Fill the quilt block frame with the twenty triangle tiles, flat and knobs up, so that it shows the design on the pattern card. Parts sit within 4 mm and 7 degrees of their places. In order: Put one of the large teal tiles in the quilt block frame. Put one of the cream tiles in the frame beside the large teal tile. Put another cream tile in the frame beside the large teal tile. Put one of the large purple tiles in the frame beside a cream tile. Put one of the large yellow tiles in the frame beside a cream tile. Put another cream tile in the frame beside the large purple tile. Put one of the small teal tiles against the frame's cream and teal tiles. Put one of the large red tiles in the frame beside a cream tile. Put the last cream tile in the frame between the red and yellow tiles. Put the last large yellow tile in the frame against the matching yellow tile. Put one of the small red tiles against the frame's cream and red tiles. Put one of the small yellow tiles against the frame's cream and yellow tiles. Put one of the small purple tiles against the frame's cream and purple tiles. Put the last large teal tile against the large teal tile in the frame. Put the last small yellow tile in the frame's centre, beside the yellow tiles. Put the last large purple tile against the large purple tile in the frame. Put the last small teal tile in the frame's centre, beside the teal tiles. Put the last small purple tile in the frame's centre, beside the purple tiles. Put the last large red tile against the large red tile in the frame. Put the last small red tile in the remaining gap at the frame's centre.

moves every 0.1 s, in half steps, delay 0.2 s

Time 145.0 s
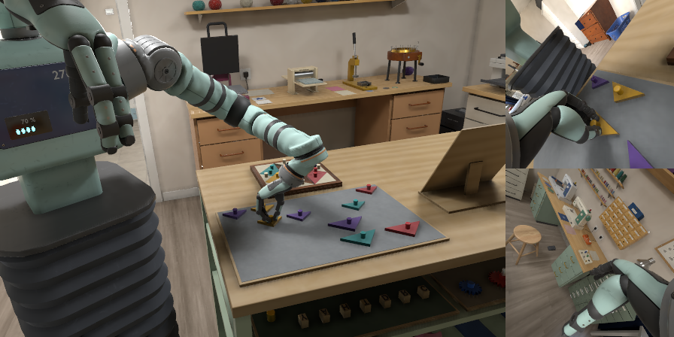C524 R465523328499600500563501422081t513490603i518589604m503590605e377477331 L505627461500600500600500503004t513470604i520452606m505454605e485568515

L503462511500492500500
L507458525500480500500e490474528
L513466543500466500500
L518480559500454500500
L525490574500444500500
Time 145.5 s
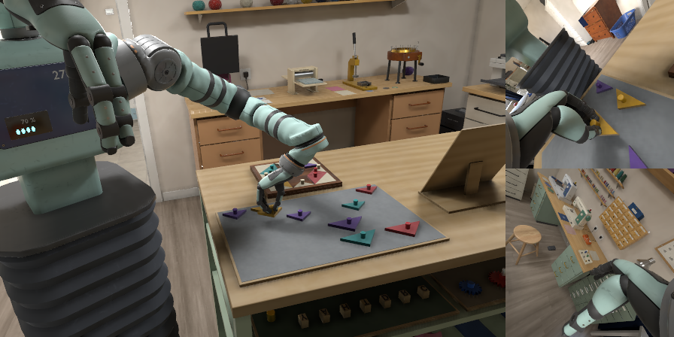C524 R465523328499600500563501422081t513490603i518589604m503590605e377477331 L506619465500600500599500514004t512470604i520452606m505454605e483562521

L528494583500438500500
L529496586500436500500e443500531
L529498586501434498500
L528498585502434499500
L528498585502434501500
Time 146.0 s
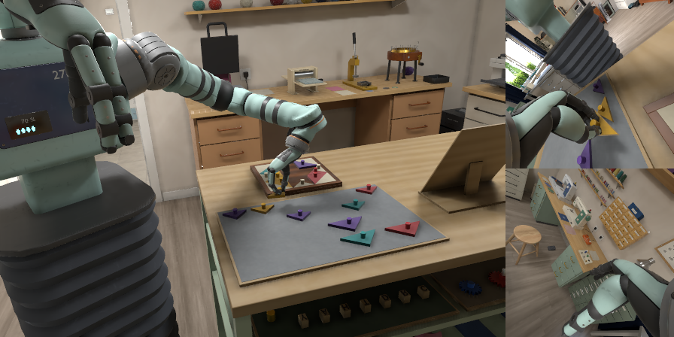C524 R465523328499600500563501422081t513490603i518589604m503590605e377477331 L514617487500600499576501565004t512470604i520452606m505454605e469560531

L529498586500434500500
L530498584501436498500
L525502574502442499500
L520506560502452499500
L515508542501466498500
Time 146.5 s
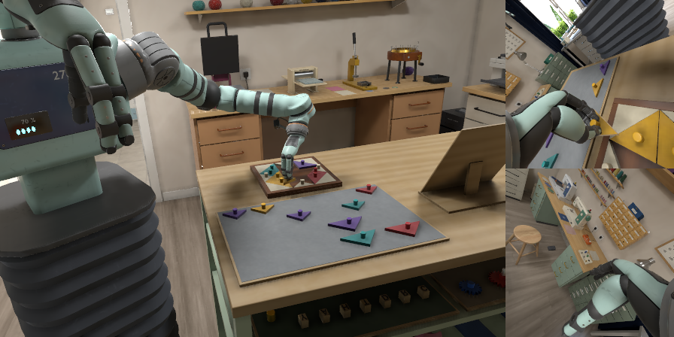C524 R465523328499600500563501422081t513490603i518589604m503590605e377477331 L522617508500600499529501596004t512470604i520452606m505454605e461559534

L507510525501480498500
L503506511502490499500
L499500502
Lt502495499i500504499
hold
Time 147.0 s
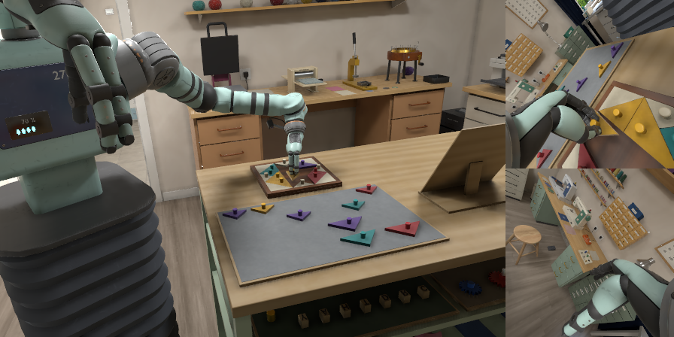C524 R465523328499600500563501422081t513490603i518589604m503590605e377477331 L526620519500600500501500600004t512470604i520452606m505454605e459561534

L498498499
L501506498500494500500
L501514496500490500500
L501518498
L498516499
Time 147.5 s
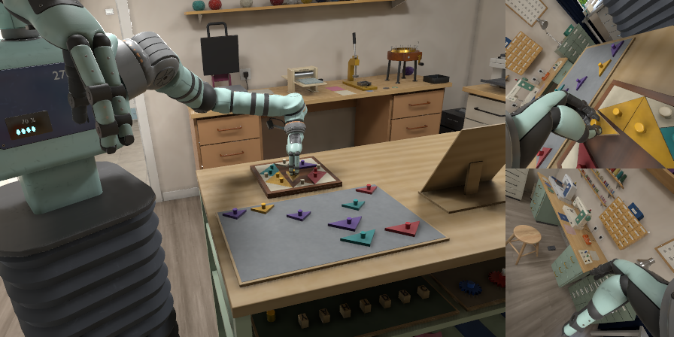C524 R465523328499600500563501422081t513490603i518589604m503590605e377477331 L526621519500600500499500600004t513469605i521452606m505454605e458561534

L496512499
L497508497
L496504491
L497500489
L496498491
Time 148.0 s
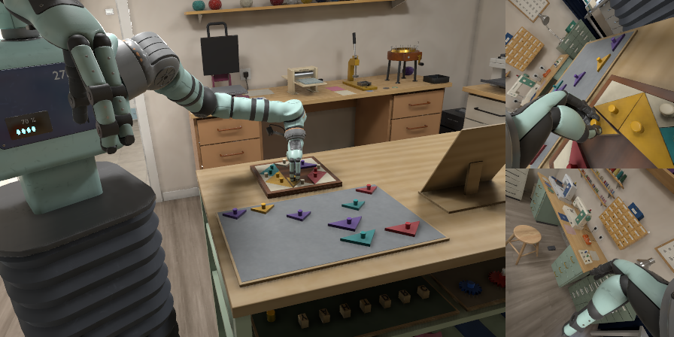C524 R465523328499600500563501422081t513490603i518589604m503590605e377477331 L526626518500600500496500600004t513469605i521452606m505454605e458565532

L495498494
L497500497
Lt501496499i499502499
Lt500499500i500501500
Lt500501500i500499500m500499500
